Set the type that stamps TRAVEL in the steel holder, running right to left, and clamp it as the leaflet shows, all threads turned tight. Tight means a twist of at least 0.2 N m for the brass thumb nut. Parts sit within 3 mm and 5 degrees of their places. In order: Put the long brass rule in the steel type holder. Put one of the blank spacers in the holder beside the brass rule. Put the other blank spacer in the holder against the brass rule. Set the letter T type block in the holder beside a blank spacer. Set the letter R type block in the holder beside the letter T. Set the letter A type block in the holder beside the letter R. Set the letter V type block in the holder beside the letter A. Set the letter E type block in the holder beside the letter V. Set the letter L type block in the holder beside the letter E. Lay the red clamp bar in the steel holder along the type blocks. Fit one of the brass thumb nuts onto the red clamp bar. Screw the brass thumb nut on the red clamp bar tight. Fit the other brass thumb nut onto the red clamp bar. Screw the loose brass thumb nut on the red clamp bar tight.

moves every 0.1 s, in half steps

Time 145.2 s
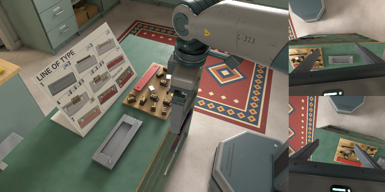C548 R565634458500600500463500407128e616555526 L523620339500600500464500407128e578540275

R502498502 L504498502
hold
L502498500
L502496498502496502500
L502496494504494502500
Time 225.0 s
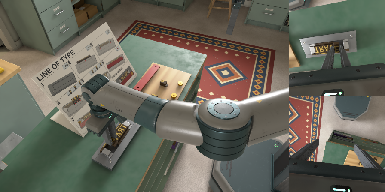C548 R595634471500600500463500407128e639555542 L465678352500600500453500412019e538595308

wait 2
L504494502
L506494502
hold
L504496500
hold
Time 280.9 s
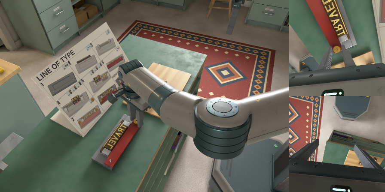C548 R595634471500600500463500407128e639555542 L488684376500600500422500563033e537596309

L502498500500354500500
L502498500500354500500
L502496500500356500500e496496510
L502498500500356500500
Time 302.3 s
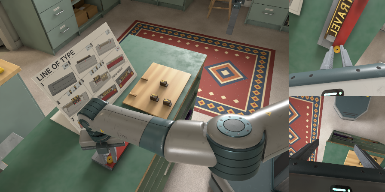C548 R595634471500600500463500407128e639555542 L465683334500600500600500500023e541597299

L502498500500644500500
L502498500500644500500
L502498500500644500500e498506506
L502498500500644500500
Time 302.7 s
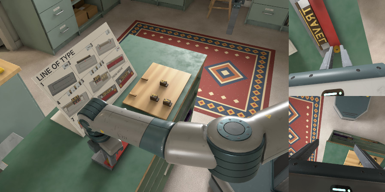C548 R595634471500600500463500407128e639555542 L465684334500600500566500425023e541598299

L502498500500644502500
L502498500500644500500e496506508
L502498500500646500500
L502498500500646500500
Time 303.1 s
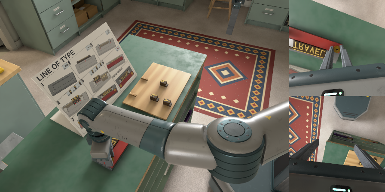C548 R595634471500600500463500407128e639555542 L465684334500600500488500401023e541598299

L502498502500646502500e498504504
L502498502500644502500
L502498502500644500500
L502498500500644500500
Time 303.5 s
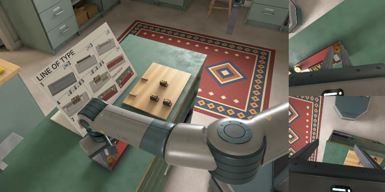C548 R595634471500600500463500407128e639555542 L465684334500600500424500435023e541599298

L502498500500646500500e496506508
L502498500500646500500
L502498500500646502500
L502498502500644500500e500504506
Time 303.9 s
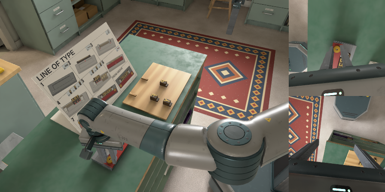C548 R595634471500600500463500407128e640555542 L465684334500600500403500525023e542600298

L502498502500644500500
L502498502500644500500
L502498502500644500500e500506506
L502498502500636500500
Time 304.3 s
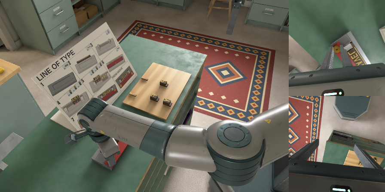C548 R595634471500600500463500407128e639555542 L465684334500600500454500589023e542601298

L502498500500622500500
L502498500500586500500
L502498500500548500500
hold
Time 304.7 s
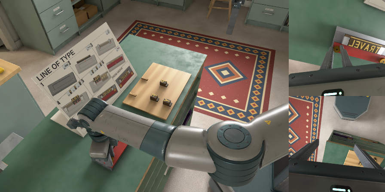C548 R595634471500600500463500407128e639555542 L465684334500600500509500600023e542601298

hold
hold
L502498502500500500510
hold
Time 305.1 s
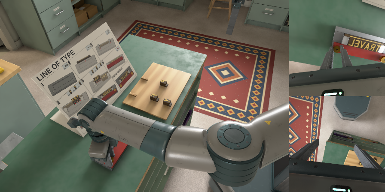C548 R595634471500600500463500407128e639555542 L465684334500600500511500599031e542601298

hold
hold
L504496500500498502500
L504496500500476502500e498492504
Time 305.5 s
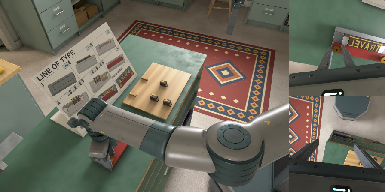C548 R595634471500600500463500407128e639555542 L465684334500600500511500599033e542601298

L502496500500442500500
L502496500500406500500
L502498500500380500500
L504498500500364500500e498502506
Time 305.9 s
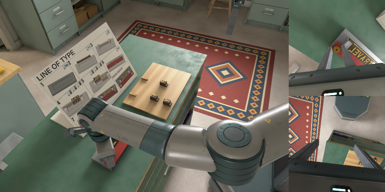C548 R595634471500600500463500407128e639555542 L465684334500600500467500594033e542600298

L504498500500358500500
L504496500500356500500e494496510
L502496502500356500500
L502496502500356500500
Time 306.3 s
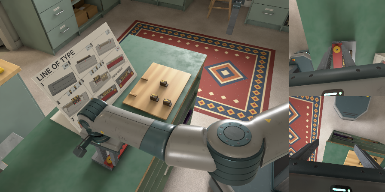C548 R595634471500600500463500407128e639555542 L465684334500600500404500529033e541600298

L502496502500354500500e496496510
L504498500500354500500
L504496500500354500500
L504498500500356500500e496500508
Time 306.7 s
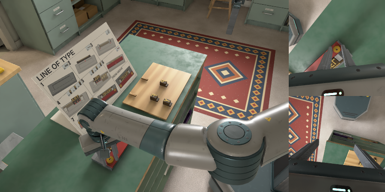C548 R595634471500600500463500407128e639555542 L465684334500600500415500447033e541599298

L502498500500356500500
L502496500500356500500
L502496502500356500500e496496510
L504498502500356500500
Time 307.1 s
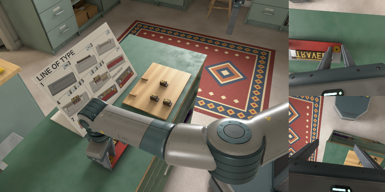C548 R595634471500600500463500407128e639555542 L465684334500600500484500401033e541599298

L504498502500356500500
L502496502500356500500e496496510
L502496500500354500500
L502496500500354500500
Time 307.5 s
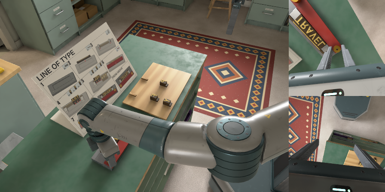C548 R595634471500600500463500407128e639555542 L465684334500600500563500422033e541598299

L504496500500354500500e496496506
L504498502500356500500
L502496502500356502500e496492508
L502498500500356500500
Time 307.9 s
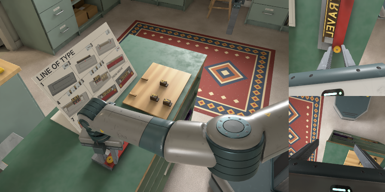C548 R595634471500600500463500407128e639555542 L465684334500600500599500486033e541597299

L502498500500364502500
Re498502500 L504498500500378500500e496496508
L504498500500410502500
L502496500500448500467
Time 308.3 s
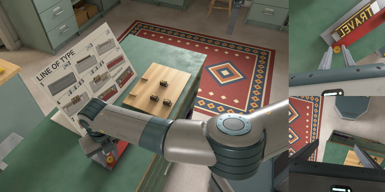C548 R595634471500600500463500407128e639554542 L465684334500600500581500558033e541596299

hold
L502496502
hold
hold
L502496502500522502500
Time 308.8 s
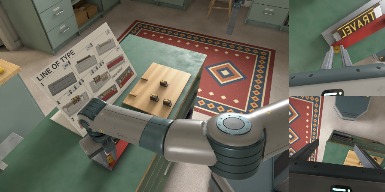C548 R595634471500600500463500407128e639554542 L465684334500600500578500562023e541596300

L502496502500554500500
L502496502500592500500
L502496502500620500500e496508506
L502496502500636500500
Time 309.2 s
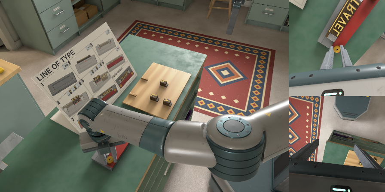C548 R595634470500600500463500407128e639554542 L465684334500600500599500514023e541597299

L502496502500642500500e498504504
L502496502500644500500
L502496502500644500500
L502496502500644500500e498506506
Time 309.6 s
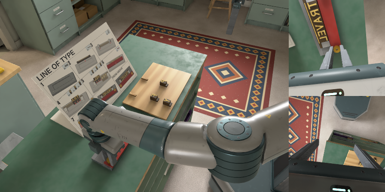C548 R595634470500600500463500407128e639555542 L465684334500600500577500436023e541598299

L502496502500644500500
L502496502500646500500
L502496502500646500500e496506508
L502496500500646500500
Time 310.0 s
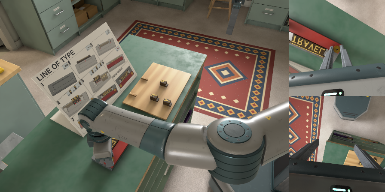C548 R595634471500600500463500407128e639555542 L465684334500600500502500400023e541598299

L502496500500644500500
L502496500500644500500e496506508
L502496500500644500500
L502496500500644500500
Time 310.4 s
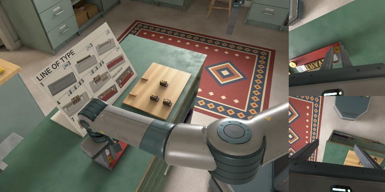C548 R595634471500600500463500407128e640555542 L465684334500600500427500432023e541599298

L502496500500644500500e494506510
L502496500500646500500
L502496500500646500500
L502496500500646500500e498504508
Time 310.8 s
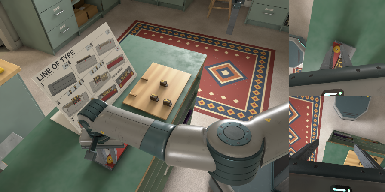C548 R595634471500600500463500407128e640555542 L465684334500600500401500510023e541600298

Re496506502 L502496500500644502500
L502496500500644502500
L502496500500644502500e498506504
L502496500500644502500
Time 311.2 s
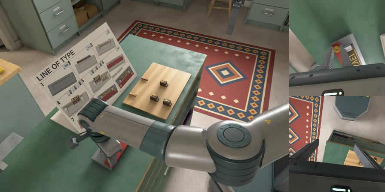C548 R595634471500600500463500407128e639555542 L465684334500600500442500581023e542601298

L502496500500638502500
L502496500500624502500e496502506
L502496500500594502500
L502496502500556502500
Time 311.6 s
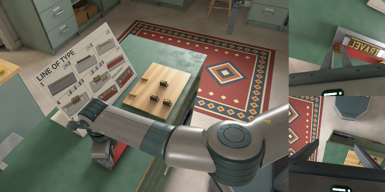C548 R595634471500600500463500407128e639555542 L465684334500600500505500600023e542601298

hold
hold
hold
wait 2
L502496500500500500510
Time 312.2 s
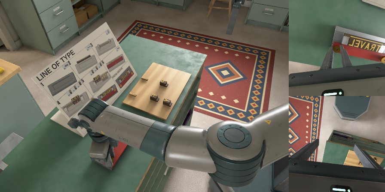C548 R595634471500600500463500407128e639555542 L465684334500600500511500599023e542601298

hold
hold
hold
L502498500500494500500
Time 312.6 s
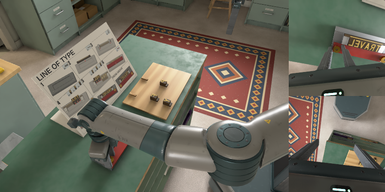C548 R595634471500600500463500407128e639555542 L465684334500600500511500599033e542601298

L502498500500466500500
L502498502500432500500
L502496502500396500500
L504496500500374500500e498494506
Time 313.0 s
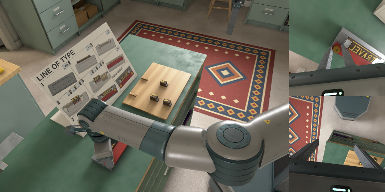C548 R595634471500600500463500407128e639555542 L465684334500600500480500598033e541601298

L504496500500362500500
L502496500500356500500
L504498502500356500500
L502498500500356500500e496500508
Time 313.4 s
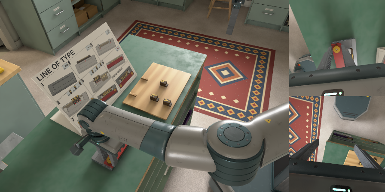C548 R595634471500600500463500407128e639555542 L465684334500600501409500542033e542600298

L504498500500356500500
L502496500500354500500
L504496502500354500500e494494510
L504496500500356500500
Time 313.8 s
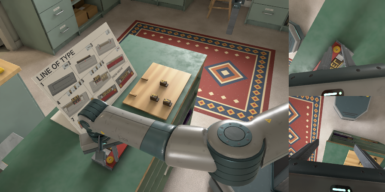C548 R595634471500600500463500407128e639555542 L465684334500600500408500460033e542600298

L502496502500356500500
L502496502500356500500
L502498500500356500500e494498512
L502498500500356500500
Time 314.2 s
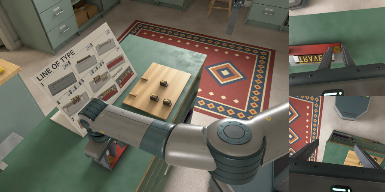C548 R595634471500600500463500407128e639555542 L465684334500600500469500405033e541599298

L502496500500356500500
Re498502500 L504498502502354500500e496498510
L504498500502354500500
L504496500502354500500
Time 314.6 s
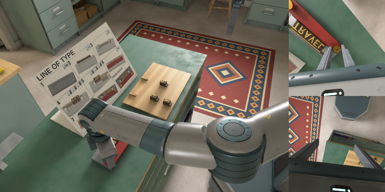C548 R595634471500600500463500407128e639555542 L465684334500600500551500414033e541598299

L504496500500356500500e494494510
L504496500500356500500
L502496502500356500500
L502496502500356500500
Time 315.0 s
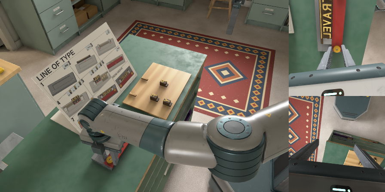C548 R595634471500600500463500407128e639555542 L465684334500600500598500481033e541597299

L502498502500356500500e494498510
L502498500500368500500
L502496500500384500500
L504496500500422500500
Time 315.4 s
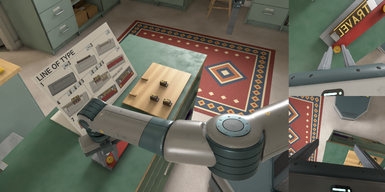C548 R595634471500600500463500407128e639555542 L465684334500600500585500553033e541597299

L504496502500458502467
hold
hold
hold
L502498500500504500500
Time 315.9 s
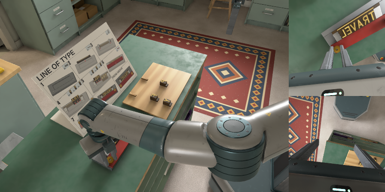C548 R595634471500600500463500407128e639555542 L465684334500600500578500563023e541596299

Re500502500 L502498500500532500500e496498510
L502498500500564500500
L502498500500602500500
L502498500500624500500
